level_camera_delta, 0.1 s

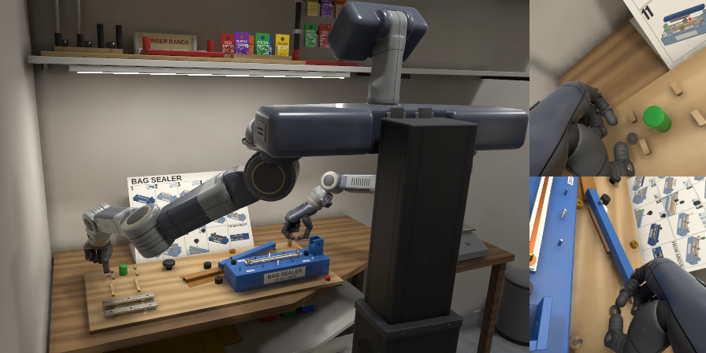R 125 580 1399, -1 100 1, -100 -1 4, 3, tips 17 34 107, 18 58 108, 6 44 64, -10 42 57, -22 41 52. L -467 622 1224, 0 100 0, 43 0 -90, 12, tips 17 -28 106, 17 -66 108, 6 -44 74, -10 -41 66, -22 -39 59. Base. Camera 657, 1 25 97, 100 -3 0

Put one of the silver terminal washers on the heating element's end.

R500463484499519500497t500505498i501495498m500500500r500500499l500500500 L500500500t500500500i500500500m500500500r500500500l500500500 B500500500
